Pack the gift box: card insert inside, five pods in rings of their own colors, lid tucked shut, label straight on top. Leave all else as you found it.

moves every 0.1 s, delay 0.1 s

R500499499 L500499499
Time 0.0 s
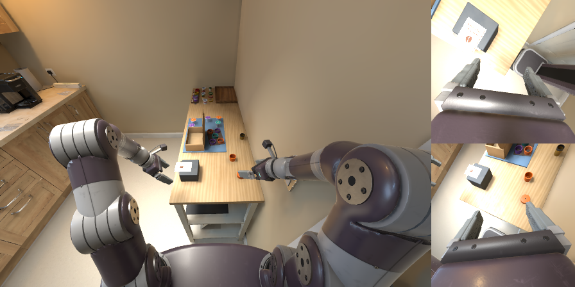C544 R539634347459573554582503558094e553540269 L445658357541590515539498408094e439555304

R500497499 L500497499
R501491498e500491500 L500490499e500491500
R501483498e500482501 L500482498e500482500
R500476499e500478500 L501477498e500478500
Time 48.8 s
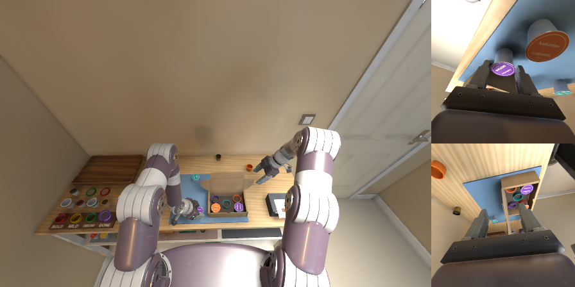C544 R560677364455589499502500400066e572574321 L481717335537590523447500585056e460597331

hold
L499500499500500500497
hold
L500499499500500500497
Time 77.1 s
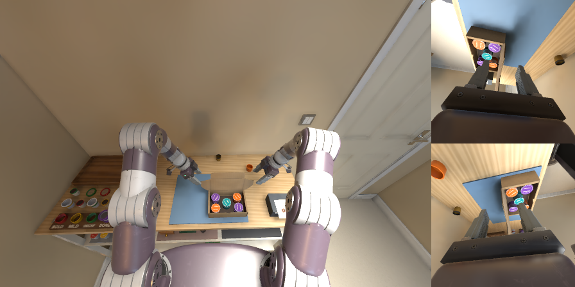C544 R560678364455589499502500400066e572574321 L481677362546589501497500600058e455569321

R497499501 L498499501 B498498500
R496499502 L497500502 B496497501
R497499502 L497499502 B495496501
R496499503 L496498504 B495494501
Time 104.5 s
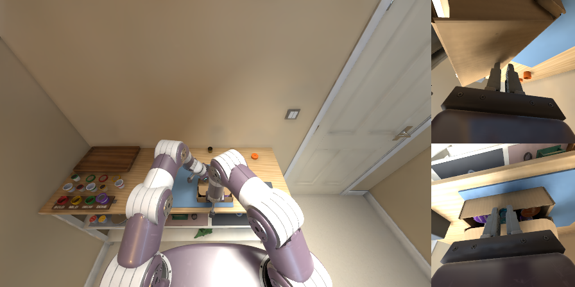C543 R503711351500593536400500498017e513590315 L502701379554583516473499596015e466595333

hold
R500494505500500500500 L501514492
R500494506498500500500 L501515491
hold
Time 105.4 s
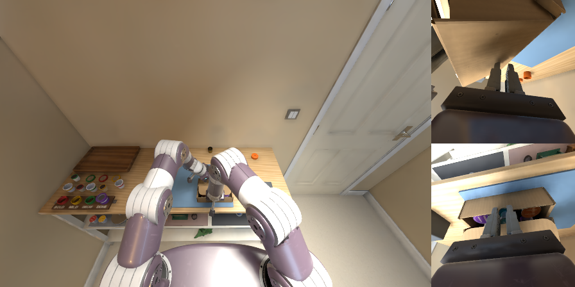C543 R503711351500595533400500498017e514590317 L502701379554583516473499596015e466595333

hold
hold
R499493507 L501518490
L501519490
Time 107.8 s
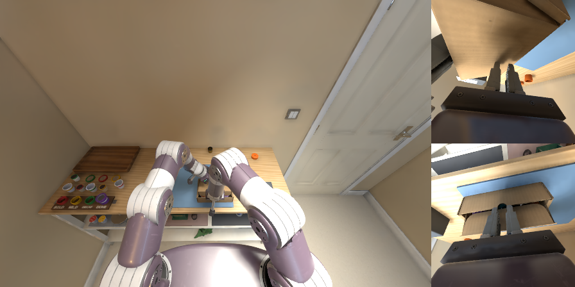C544 R503709352499593537400500498017e514588314 L502703377552584514473500596016e467596333

hold
R500500498502500500500
R500501496503500500500 L501501498
R500500495503500500500
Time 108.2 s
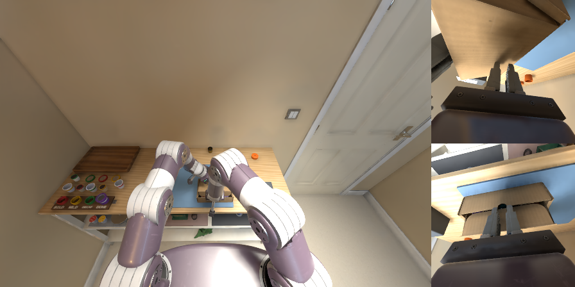C544 R503709351500592538400500498017e513588314 L502703377552584514474500596016e467596333

R501499494
R501499491501500501500
R501498486
R501495480499500500500
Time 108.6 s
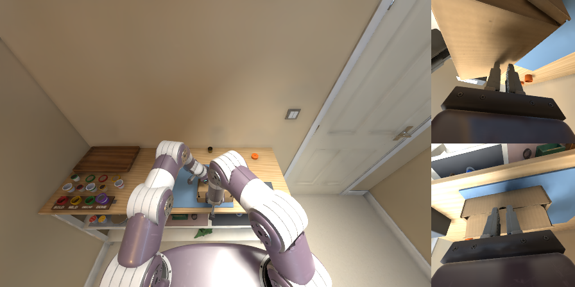C544 R503709348499592540400500498017e513589312 L502703377552584514474500596016e467596333

R501493477497500499500 L501500498
R501495485
R501499494499500500500
R501500498
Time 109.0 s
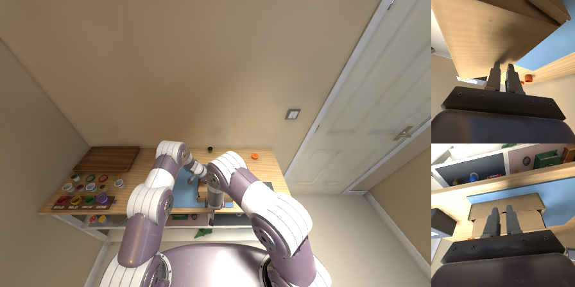C544 R503707341500593538400501498017e512585308 L502703377552584514474500596016e467596333

hold
hold
L500502498
L500505497
L500507496
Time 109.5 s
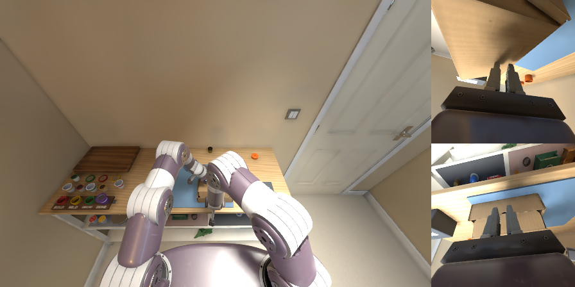C544 R503707341500593538400500498017e512585308 L502704377553584514474500596016e467596333

L501507497
L501506497
L501506497
L500506498
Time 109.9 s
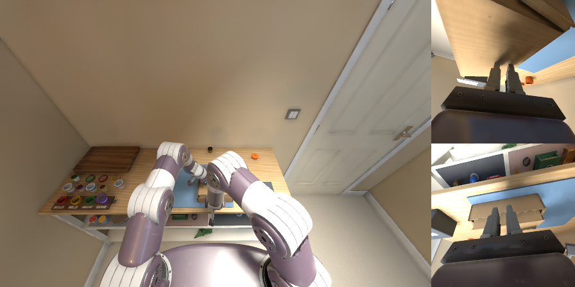C544 R503707341500593537400500498017e512585308 L503706376553584514473500596016e467598333

L500506498
L500506498
L500507498
L500507499
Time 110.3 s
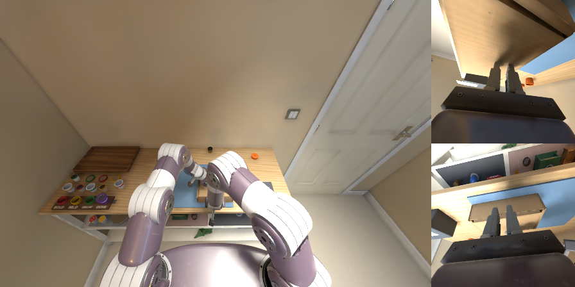C544 R503707341500593538400500498017e512585308 L502708376553584514474500596016e467600334

L500506499
L500499499500500500500
hold
hold
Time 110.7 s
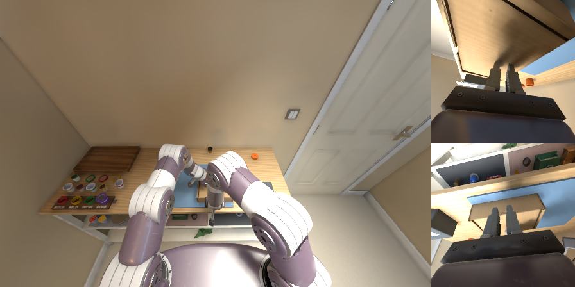C544 R503707341500593538400500498017e511585309 L502709376553584515474500596017e467601334

hold
hold
hold
R508498502503503504506 L500493499500500501497
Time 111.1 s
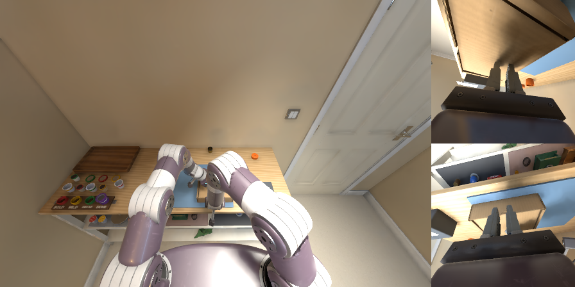C544 R503707341500593538400500498017e512585308 L502709376553584514474500596016e467601334

R516496504506507509500 L499485499
R527493506509511514500 L491480500
R536491508511515518500 L479478502500500501497
R540492507513517521500 L467482504500500502500
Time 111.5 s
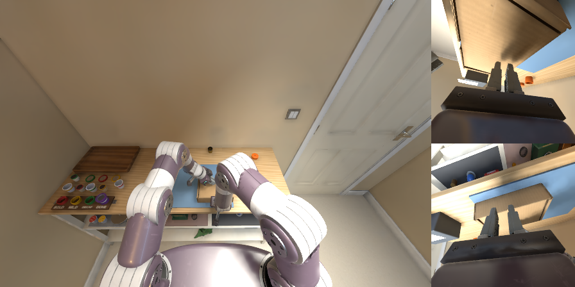C544 R510706343493589545401488508023e520586307 L500704375552584514474500596013e466596332

R540493505514517521500 L461489505499500503497
R542494503514517522500 L460492506
R544495500514518522500 L464493505499500502500
R546496497514518522500 L474495503
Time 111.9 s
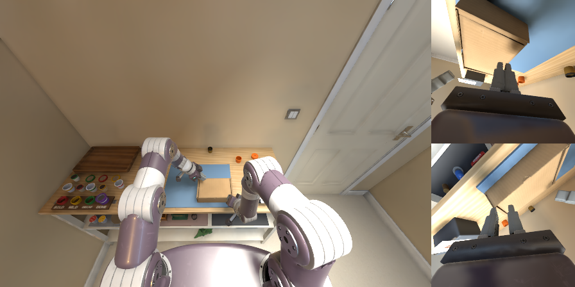C544 R528703346480573565415454526023e539591309 L484698378550586514473500596005e456591332

R548497494514518521500 L483496502500500502500
R549499491514518521500 L492497500
R549500489514518522500e561539490 Le499499500
R550500488514518522500e562539485 Le500501502
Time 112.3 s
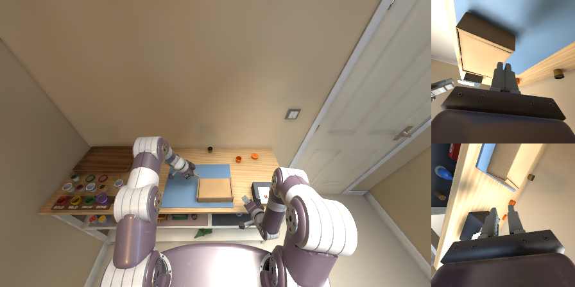C544 R547701344479551583445424533023e563604308 L476697379548587513473500596005e451590332

R550500488514518521500
R547501487513518520500 L500500499
R542500487512516518500
R533499490509512514500
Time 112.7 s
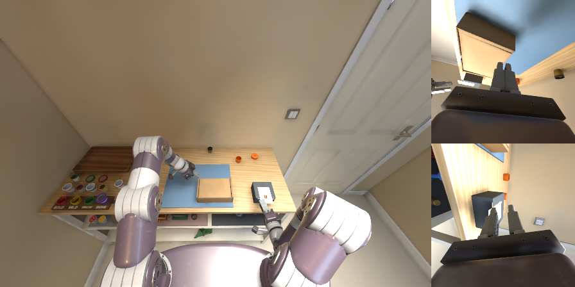C544 R568702339491528596482405526023e587620297 L476697379547587513473500596005e450590332

R522500494506508509500
R510500497503504504500
R503499499501502501500
R500499499
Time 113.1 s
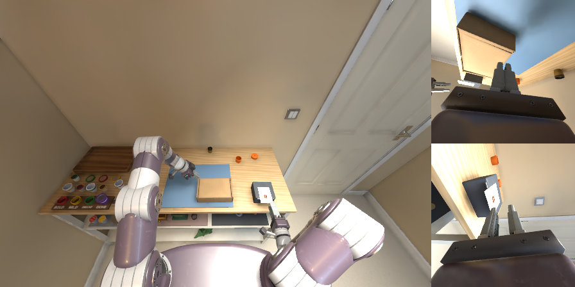C544 R578702337500517599500401517023e594626290 L476697380547587513473500596005e451590332

hold
hold
hold
R498505501
R496512503
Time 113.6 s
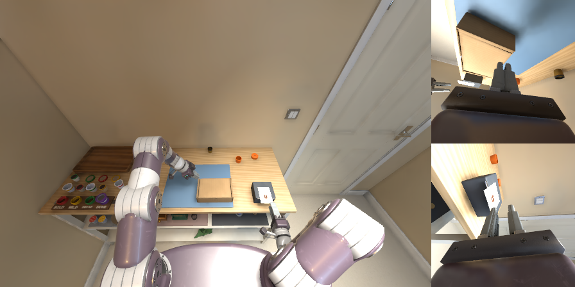C544 R579702336501517599500401517023e594626290 L476697379547587513473500596005e451590332

R494518506
R494520509
R496514513
R498507515
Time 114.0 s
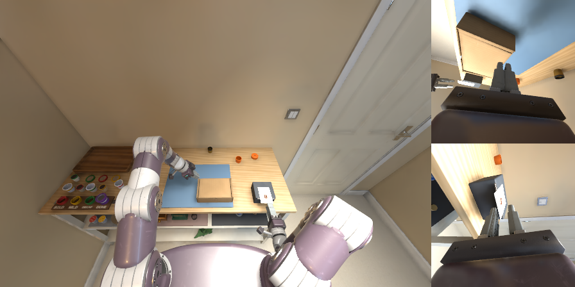C544 R577709340501517599500401517023e590633294 L476697379547587513473500596005e451590332

R498503514
R499501511
R499500505
hold
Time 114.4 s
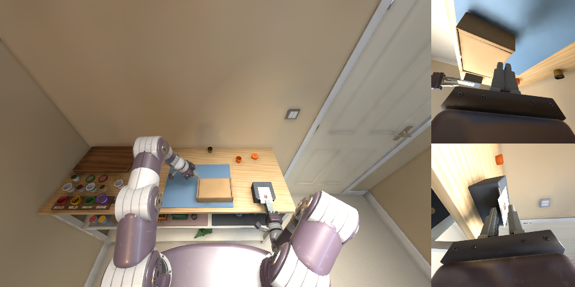C544 R576712346501517599500401517023e586635300 L476697379547587513473500596005e451590332

R500499499
hold
R500499499500500500497
R499499499
R499499499500500500497
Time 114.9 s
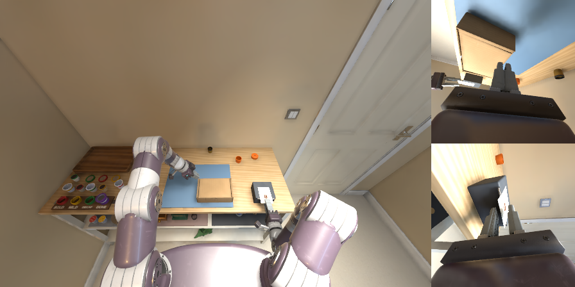C544 R576712346501517598500402517022e586635300 L476697379547587513473500596005e451590332

R499499499500500500497
R500499499500500500497
R500499499500500500497
R500499499500500500497
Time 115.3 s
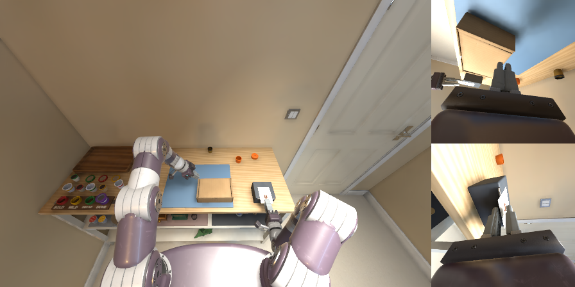C544 R576712346501518598500402518016e586635300 L476697379547587513473500596005e451590332

R499499499500500500497
R499499499500500500497
R500499499500500500497
R500499499
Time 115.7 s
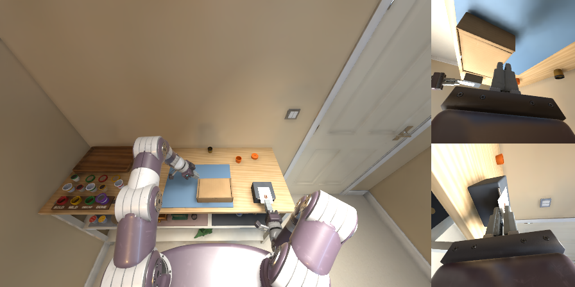C544 R576712346501518598500402518010e586635300 L476697379547587513473500596005e451590332

R499499499500500500497
hold
hold
R499499499
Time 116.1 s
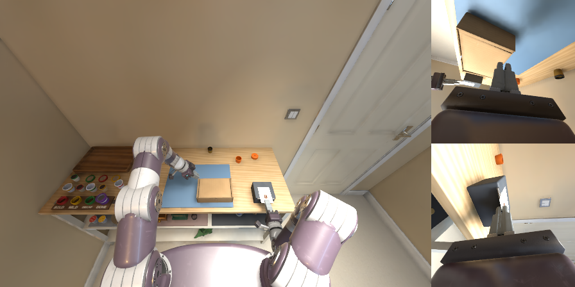C544 R576711347501517598500402517001e586635301 L476697379547587513473500596005e451590332

R500492497
R499483494
R493474493
R485470496
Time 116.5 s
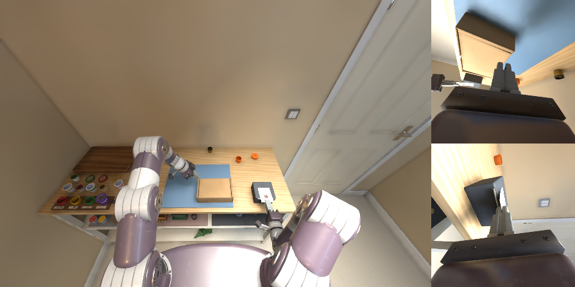C544 R576708345501518598501402518000e586631299 L476697379547587513473500596005e451590332

R469479502
R455490509501499500500
R448497512
R446499511
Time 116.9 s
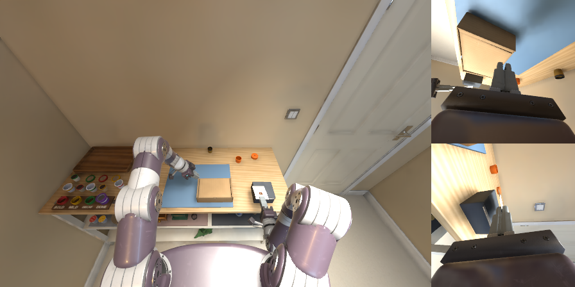C544 R564700347500518598501402518000e572624309 L476697380547587513473500596005e450590333

R447498509501499500500
R448497509
R448498510
R448499510
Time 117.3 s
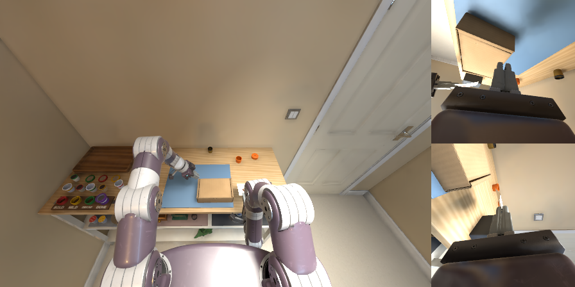C544 R542699352499518598500402518000e537623312 L476697379548587513473500596005e451590332

R449500510
R450499510500499500500
R452499510
R456500509
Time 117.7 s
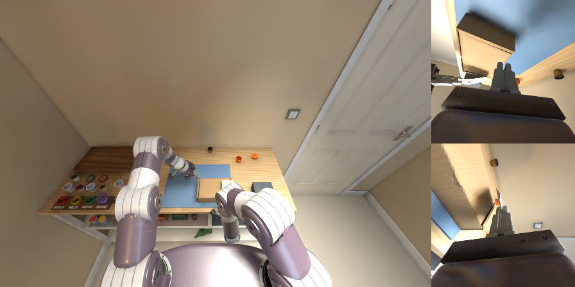C544 R519699357499517599500401517000e515621305 L476697379548587513473500596005e451590332

R469502506
R482504503499499500500
R492502501
hold
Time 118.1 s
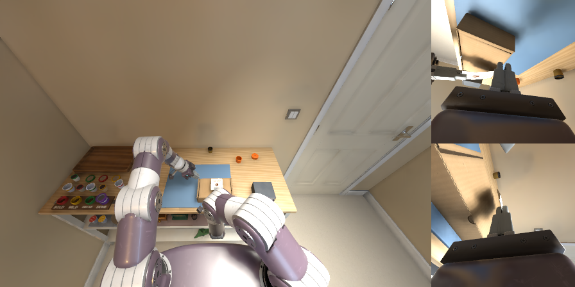C544 R505701360499517598499402517000e507622301 L476697379548587513473500596005e452590332

hold
hold
hold
hold
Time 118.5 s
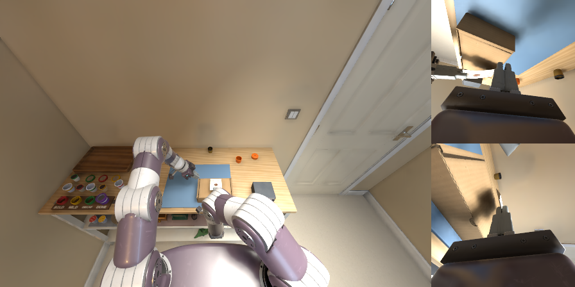C544 R504701360498518598499402518000e506622301 L476697379548587513473500596005e451590332

R502499499
hold
hold
hold
R500505497 L509500499
